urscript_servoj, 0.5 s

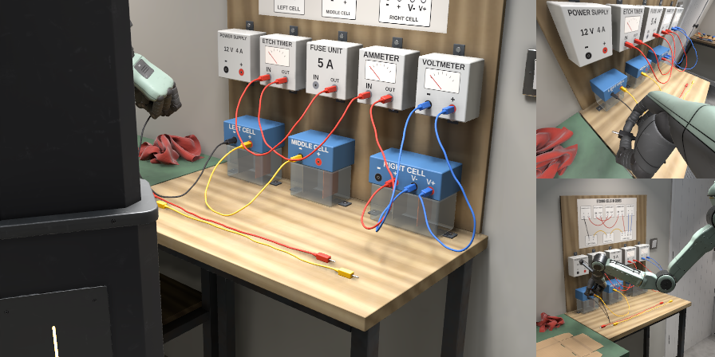R joints 11 33 80 -32 -102 115, 704 -239 181, 47 -7 -88, -56 -80 -23, 0, tips 22 42 128, 25 68 131, 8 54 75, -14 52 68. Torso joints 757. Base. Camera -955 -41 592, 91 -26 -33, -27 -96 0
servoj([0.1948, 0.5792, 1.4009, -0.5594, -1.7751, 2.0083])
rq_move(255)
set_thumb([0.022, 0.042, 0.128])
set_index([0.025, 0.068, 0.131])
set_middle([0.008, 0.054, 0.075])
set_ring([-0.014, 0.052, 0.068])
set_torso([0.757])
set_base([0.000, 0.000, 0.0000])

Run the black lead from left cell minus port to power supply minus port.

servoj([0.3533, 0.8536, 1.1219, -0.4651, -1.8876, 2.2769])
rq_move(254)
set_thumb([0.025, 0.060, 0.119])
set_index([0.028, 0.050, 0.120])
set_middle([0.008, 0.053, 0.076])
set_ring([-0.014, 0.052, 0.067])
set_base([0.000, 0.000, -0.0005])
